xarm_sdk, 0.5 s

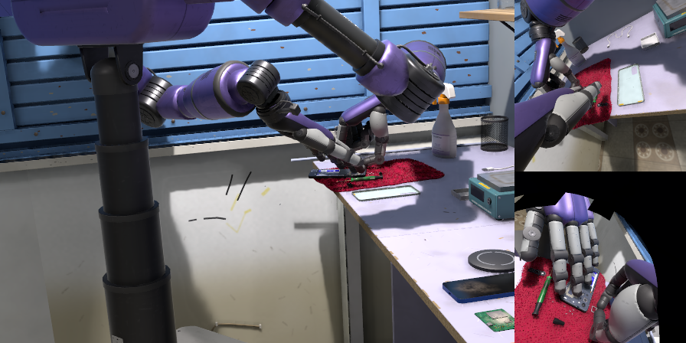R 647 -296 12, -7 -1 -100, -36 93 2, 0, tips 29 72 195, 31 99 198, 12 78 112, -17 74 101, -38 72 92. L 385 -294 5, -6 1 -100, -98 21 6, 52, tips 97 -182 130, 47 -251 169, 8 -268 178, -31 -254 171, -70 -215 149. Camera -1068 -1310 526, 75 62 -25, 62 -78 -7
right.set_servo_cartesian([647.3, -296.5, 11.5, 178.9, -3.8, -158.9])
right.set_gripper_position(0)
right.move_thumb(29.0, 71.9, 195.4)
right.move_index(31.0, 99.1, 198.2)
right.move_middle(11.7, 77.9, 112.4)
right.move_ring(-17.3, 73.8, 100.6)
right.move_little(-38.0, 71.9, 91.5)
left.set_servo_cartesian([385.1, -294.0, 5.3, 176.5, 0.1, -101.9])
left.set_gripper_position(261)
left.move_thumb(97.2, -181.7, 129.9)
left.move_index(47.1, -250.7, 169.2)
left.move_middle(7.5, -268.1, 178.3)
left.move_ring(-30.7, -253.8, 170.6)
left.move_little(-69.7, -214.8, 148.9)

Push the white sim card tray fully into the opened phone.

right.set_servo_cartesian([644.1, -298.2, 11.6, 178.9, -3.8, -161.4])
right.move_thumb(29.4, 74.6, 194.2)
right.move_index(31.2, 96.1, 196.8)
right.move_middle(11.7, 78.1, 112.5)
right.move_ring(-17.5, 74.1, 100.0)
right.move_little(-37.3, 71.9, 91.6)
left.set_servo_cartesian([384.1, -292.5, 1.7, 174.0, 0.0, -101.6])
left.set_gripper_position(251)
left.move_thumb(97.8, -182.2, 130.0)
left.move_middle(6.6, -264.3, 183.1)
left.move_ring(-31.1, -253.1, 170.7)
left.move_little(-70.3, -215.0, 148.5)
